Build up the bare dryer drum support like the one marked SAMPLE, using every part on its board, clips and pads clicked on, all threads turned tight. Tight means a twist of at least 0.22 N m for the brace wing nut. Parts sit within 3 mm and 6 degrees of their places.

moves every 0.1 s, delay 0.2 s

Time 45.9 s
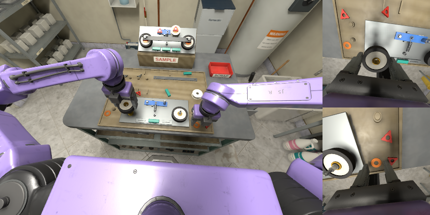C561 R545630302500600499600500493043e618541277 L464611316500600499599500487075e385561289 E504561

L500525499
R500502500501500500493 L500528499
L500526499
R500501500500500500494 L500521500
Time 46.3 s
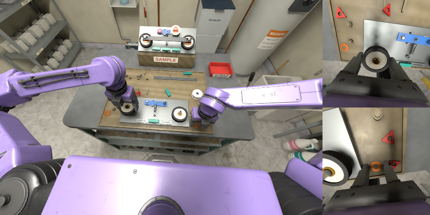C561 R545634302500600499600500493043e617543279 L464618316500600499599500487075e384563290 E504561

L500513500
hold
L500502500
R500499500 L500501500500500500510
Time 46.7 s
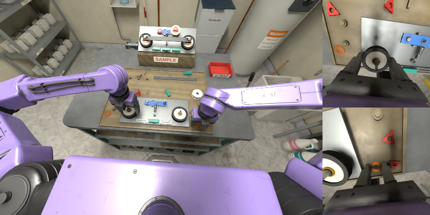C561 R545634302500600500600500493033e617543279 L464625316500600499599499487075e384566290 E504561

R500493501
R499483501 L500499500
R496467502 L500489500
R490454504 L499477500500499500500
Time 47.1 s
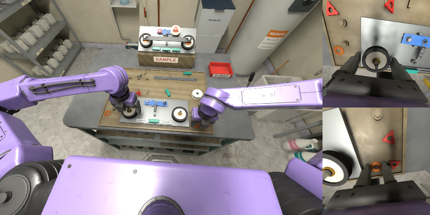C561 R545634302500600500600500493033e617542278 L464625316500600499599500487085e384566290 E504561

R479448508 L492463500500492500500e496487492
R468449514 L484455501500483500500e491486485
R459459518 L471463502500467500500
R454472520500499500500 L461477502500453500463
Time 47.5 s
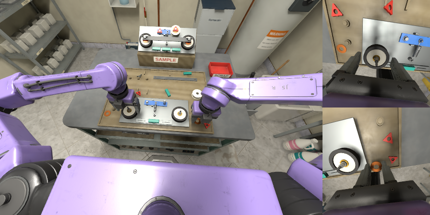C561 R543622304500600500600500493033e616538276 L463620316500600499599500489085e384564289 E504561

R457485518 L457492501500443500500
R465493515 L458502501500438501500
R478498510 L462511501499436501500
R489500505 L466519501499436501500
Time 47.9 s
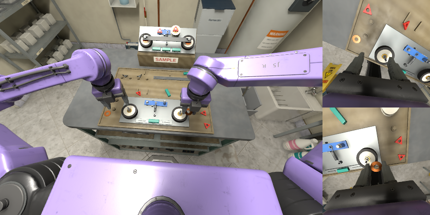C561 R530611309501600500600499493033e605532283 L453611317501600500595499531052e378562279 E504561

L468527501499437501500
L468532501500439501500
L471532501500451501500
L476529500500465500500
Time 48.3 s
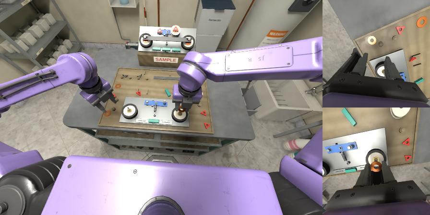C561 R524611312500600500600500494033e600531286 L442616317501600499553500585048e373565269 E504561

L485520500500480500500
hold
L497504500
hold
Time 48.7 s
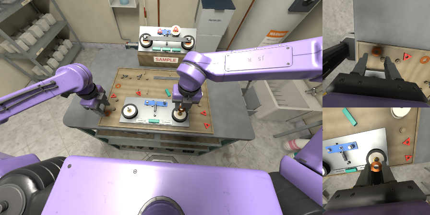C561 R524611312500600500600500494033e600531286 L434625317501600499510500599048e371569262 E504561

hold
hold
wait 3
R500505500 L500508500
R500510500 L500516500
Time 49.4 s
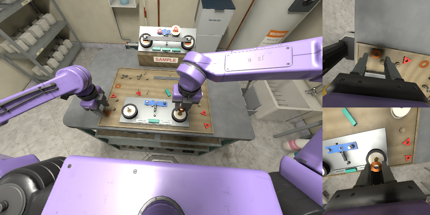C561 R524611312500600500600500494033e600531286 L433626317501600500507500600048e370570261 E504561

R500513499 L500522500
R500514500 L500523501
R500517500 L500518500
R500520500 L500511500
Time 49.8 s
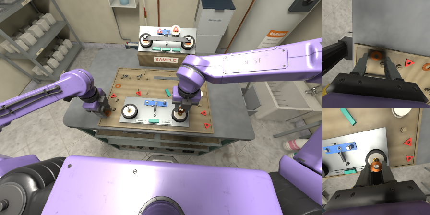C561 R524614312500600500600500494033e600532287 L433631317501600499507501600048e371570261 E504561

R500521500
R500519500 L500502500501500501488
R500513500
hold
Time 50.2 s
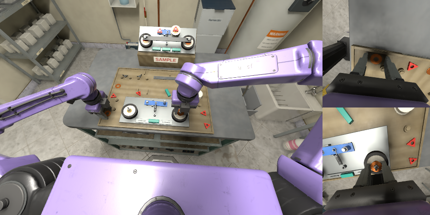C561 R524620312500600500600500494033e599534289 L433634317501600500507500600048e371571262 E504561

hold
L500501500500500500494
hold
R500500500500500500510
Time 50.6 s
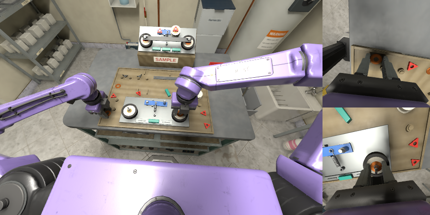C561 R524622312500600500600500494033e599535291 L433634318500600500507500600033e371571262 E504561

hold
R500498500 L501500500
R500490500 L501492500
R501480502 L504482499
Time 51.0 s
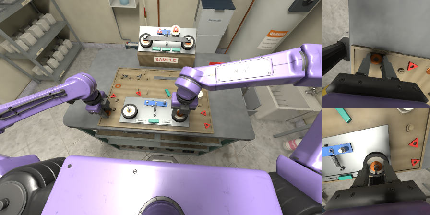C561 R524622312500600500600500494043e599535291 L433634318500600500507500600033e371571262 E504561

R509469511500502500500 L514467499
R518465522500504500500 L527457498
R531477537500508500500 L542451498e512480536
R540496548499511500527 L552452498e519475546
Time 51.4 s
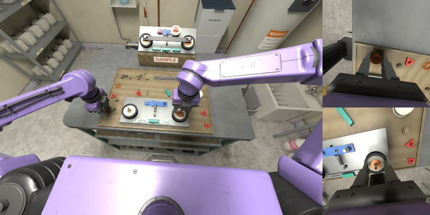C561 R525616314500600500600500493043e600534289 L435628317500600500507500600033e371570262 E504561

R546516555499514500500 L559461497
R547528557500515500500 L560471497
R544532553500514500500 L553483497499500499500
R540531548500512499500 L542491497
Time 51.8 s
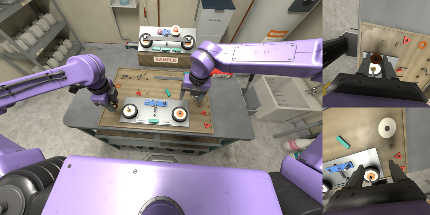C561 R537614328500600499598500481070e605535285 L451614317499600500507500600033e376562275 E504561

R533526538501509499500 L527497498
R525520529
R515513518
hold
